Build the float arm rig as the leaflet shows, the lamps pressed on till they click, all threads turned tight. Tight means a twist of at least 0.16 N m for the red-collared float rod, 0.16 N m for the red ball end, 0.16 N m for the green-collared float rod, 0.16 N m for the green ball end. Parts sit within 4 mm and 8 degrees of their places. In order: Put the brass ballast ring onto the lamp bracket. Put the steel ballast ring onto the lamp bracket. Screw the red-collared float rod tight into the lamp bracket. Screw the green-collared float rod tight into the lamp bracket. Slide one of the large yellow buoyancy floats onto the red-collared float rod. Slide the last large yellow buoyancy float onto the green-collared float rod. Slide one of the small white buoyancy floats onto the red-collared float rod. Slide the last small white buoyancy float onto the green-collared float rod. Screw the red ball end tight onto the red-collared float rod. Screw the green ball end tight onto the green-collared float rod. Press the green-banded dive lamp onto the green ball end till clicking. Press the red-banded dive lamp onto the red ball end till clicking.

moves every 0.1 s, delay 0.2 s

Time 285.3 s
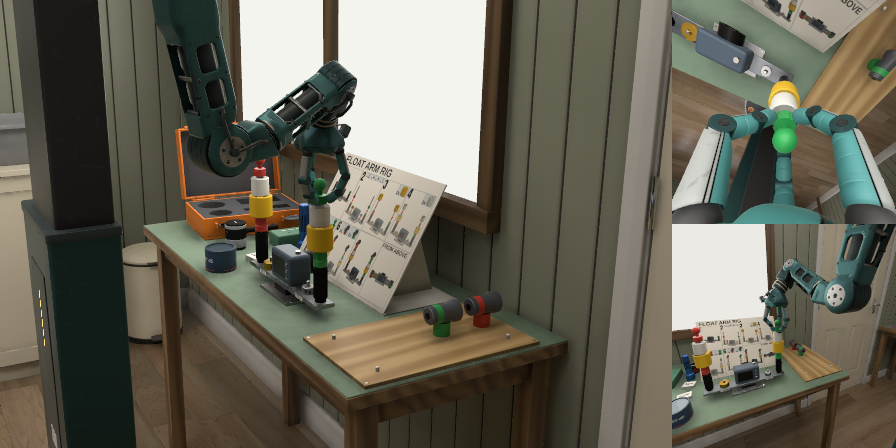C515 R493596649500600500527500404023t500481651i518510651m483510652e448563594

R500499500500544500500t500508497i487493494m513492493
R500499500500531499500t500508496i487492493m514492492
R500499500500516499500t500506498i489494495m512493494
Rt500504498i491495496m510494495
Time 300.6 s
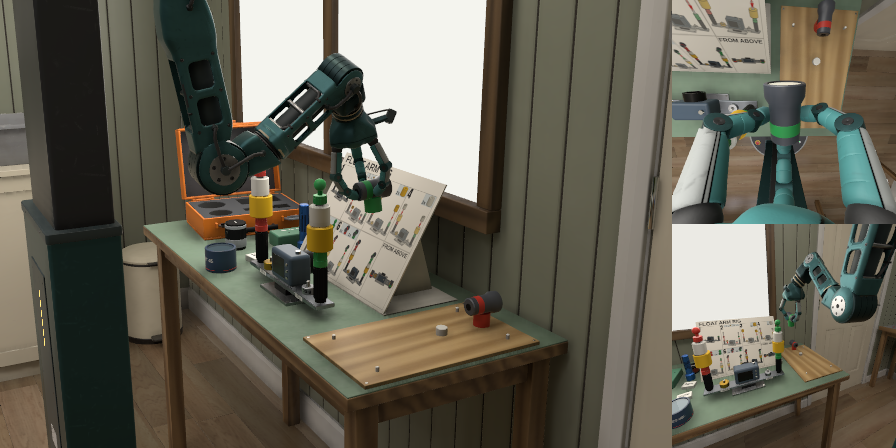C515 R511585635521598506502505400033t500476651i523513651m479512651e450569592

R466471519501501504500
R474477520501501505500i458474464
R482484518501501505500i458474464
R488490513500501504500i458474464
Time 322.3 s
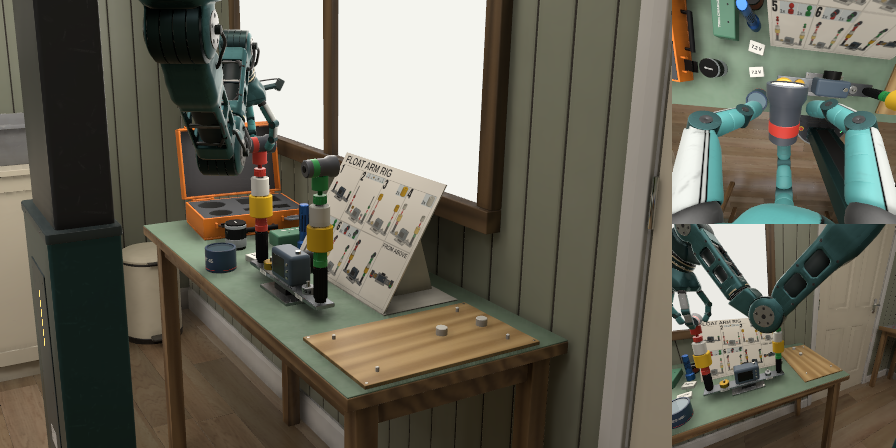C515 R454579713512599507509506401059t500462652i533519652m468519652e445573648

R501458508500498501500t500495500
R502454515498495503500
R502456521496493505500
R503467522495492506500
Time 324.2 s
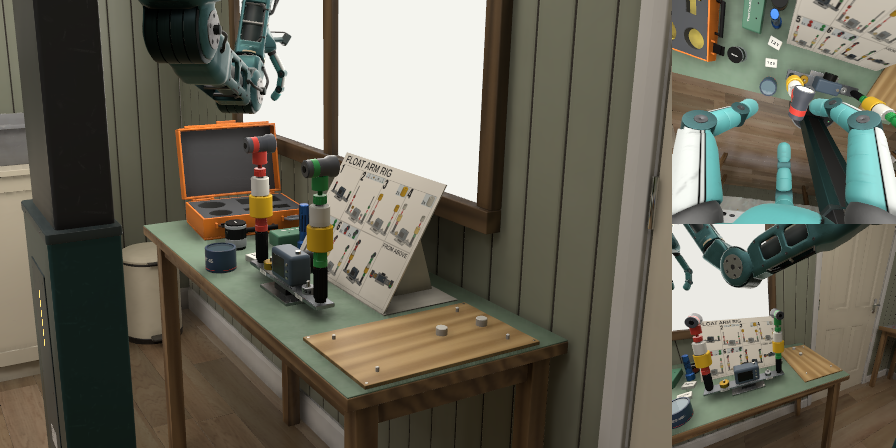C515 R455554725500600499524499403070t500457652i537521652m463522652e453545665

done
